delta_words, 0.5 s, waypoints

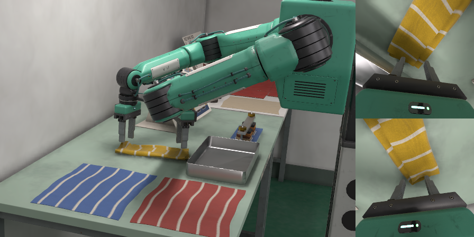R -146 570 1802, -1 100 -3, -41 -3 -91, 53. L 49 571 1778, 0 100 -2, -27 2 96, 53. Base. Camera 614, 2 26 96, 100 -6 0

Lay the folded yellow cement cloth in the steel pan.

R right 1 down 10 away 6 ccw 16 tipleft 1 L right 2 down 10 away 7 cw 14 B500500500
